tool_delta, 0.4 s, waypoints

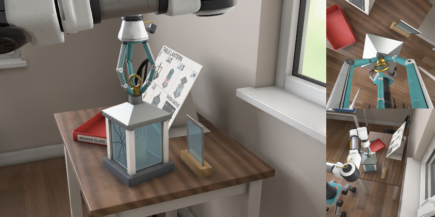R -85 344 1097, 0 100 0, 33 0 -95, 19, tips 0 -15 198, 16 8 199, -13 8 199. Base. Camera 605, 0 35 94, 100 1 0

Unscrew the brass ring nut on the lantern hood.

R500500500501500506501t500499500i501500500m499500500 B500500500
